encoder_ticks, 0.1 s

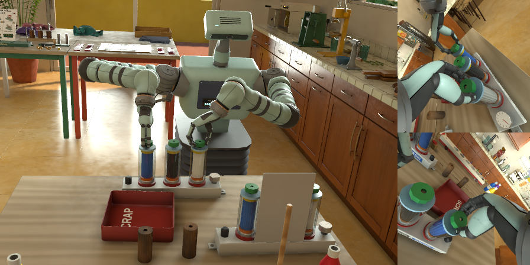R joints 78 93 -53 122 97 -87 88, 516 -309 989, 0 1 -100, 99 -14 0, 25, tips 5 21 103, 21 59 105, 5 58 105. L joints 91 15 -41 75 104 -97 19, 517 -137 989, 0 1 -100, -16 99 1, 28, tips 14 -18 104, 20 -59 105, 5 -59 105. Torso joints 173. Base. Camera 1753 -336 1518, -92 14 -37, 13 99 7
2936,3105,1449,3437,3149,1063,3047,25,5,21,103,21,59,105,5,58,105,3088,2214,1581,2906,3235,942,2267,28,14,-18,104,20,-59,105,5,-59,105,173,0,0,2048

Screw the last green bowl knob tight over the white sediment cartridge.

3012,3043,1386,3439,3185,846,3363,8,9,25,103,20,57,105,5,57,105,3129,2149,1631,2709,3426,813,1940,13,13,-23,103,20,-57,105,5,-58,105,174,0,0,2048
